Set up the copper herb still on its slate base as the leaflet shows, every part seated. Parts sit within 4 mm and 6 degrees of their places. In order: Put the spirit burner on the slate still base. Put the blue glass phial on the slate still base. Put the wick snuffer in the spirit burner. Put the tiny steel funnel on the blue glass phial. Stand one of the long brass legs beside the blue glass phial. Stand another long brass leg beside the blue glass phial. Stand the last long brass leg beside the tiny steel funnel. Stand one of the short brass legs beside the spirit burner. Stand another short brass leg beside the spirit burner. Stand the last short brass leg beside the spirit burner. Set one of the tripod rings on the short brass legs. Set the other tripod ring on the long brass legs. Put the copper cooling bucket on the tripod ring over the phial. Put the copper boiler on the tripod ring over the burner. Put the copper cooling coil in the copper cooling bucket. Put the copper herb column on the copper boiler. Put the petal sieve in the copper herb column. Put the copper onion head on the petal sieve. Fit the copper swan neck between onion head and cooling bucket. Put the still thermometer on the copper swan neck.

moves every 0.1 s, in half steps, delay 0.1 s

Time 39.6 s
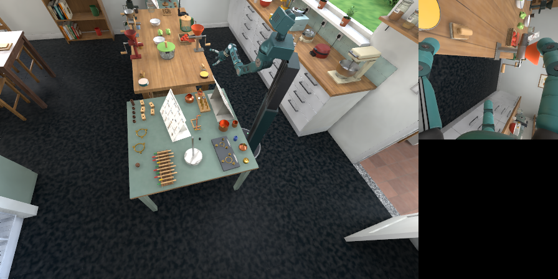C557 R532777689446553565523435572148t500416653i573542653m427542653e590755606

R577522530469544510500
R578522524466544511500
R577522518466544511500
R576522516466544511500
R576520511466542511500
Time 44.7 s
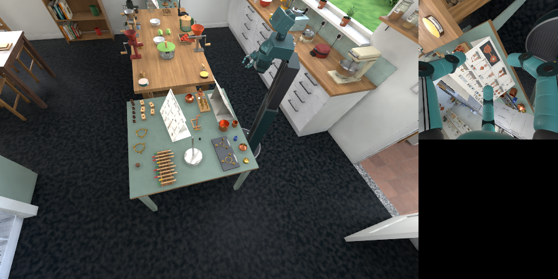C557 R614787674442579480564529428054t500459651i528516650m472516650e635749611

Rt500499501i509505502m491505502
hold
hold
hold
B502500503
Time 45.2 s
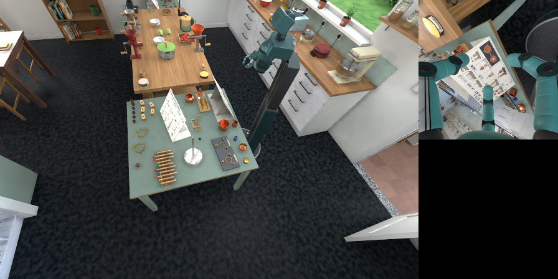C557 R614787674442579480564529428066t500458652i536521652m464521652e635749611

B506500512
B513500527
B520501542
R491500500 B526501554
R489500499 B530502563
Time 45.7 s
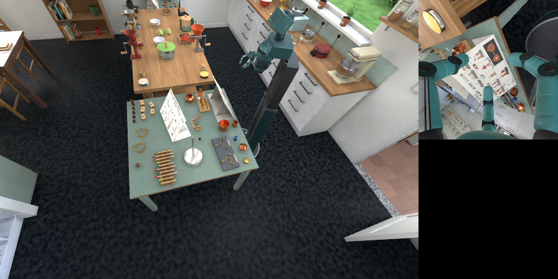C557 R597787673443578475569529434067t500458652i537521652m463521652e620749612

B534502571
R497500498 B537503577
B538503579
B538503579
B537503574
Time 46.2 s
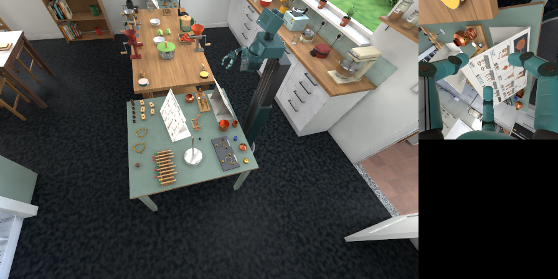C557 R541787658453579460586529457067t500458652i537521652m463521652e584750608

B533502567
B529502558
R507498499500500500500 B523501548
B517501535
B510501521
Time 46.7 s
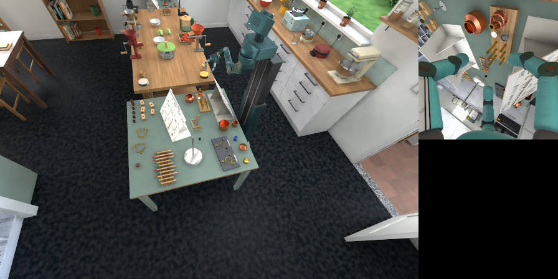C557 R508787639462579451592528475067t500458652i537521652m463521652e560750599

R505500503
R504500505
hold
hold
hold
